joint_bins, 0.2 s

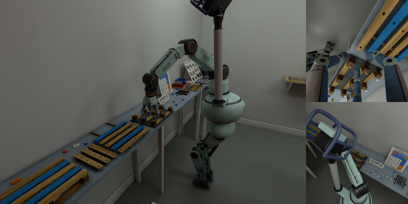R joints -65 49 74 -13 55 71, 267 548 917, 7 -4 -100, 100 3 7, 51, tips 0 -33 147, 29 17 147, -29 17 146. Torso joints 291. Base. Camera -318 1425 1433, 50 -79 -37, -85 -53 -2

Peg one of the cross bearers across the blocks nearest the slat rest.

128 128 128 128 128 128 90 128 128 128 128 128 128 128 128 128 128 126 155 128
